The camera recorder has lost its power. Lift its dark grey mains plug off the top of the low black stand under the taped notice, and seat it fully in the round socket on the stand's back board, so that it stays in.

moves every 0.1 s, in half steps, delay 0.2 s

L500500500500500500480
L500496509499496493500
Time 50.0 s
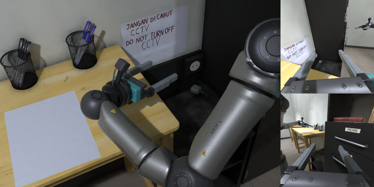C543 R653642438405507530530504595080e689643356 L506644424568518571573497431080e515642337

L502490523500490482500
L505484540500484469500
L503480555499478455500
L503478563498476448500
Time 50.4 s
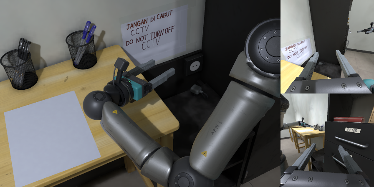C543 R653642438405507530530504595080e689643356 L506642428566512574575490435060e516643338

L504480566495476446500
L504486571492476447500
L502492574492474447500
L505498578489472448500
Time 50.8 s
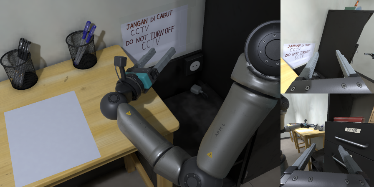C543 R653642438405507530530504595080e689643356 L507638442552492585576459450060e522650342

L509504578489472450500
L512512577489468453500
L513518575490466455500
L515526570493464459500
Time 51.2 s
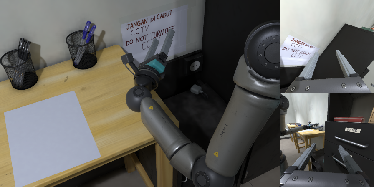C543 R653642438405507530530504595080e689643356 L508638459528482594562428468060e529655347

L520534565495462464500
L529548560494460471500
L538562556492462476500
L544574552487466485500
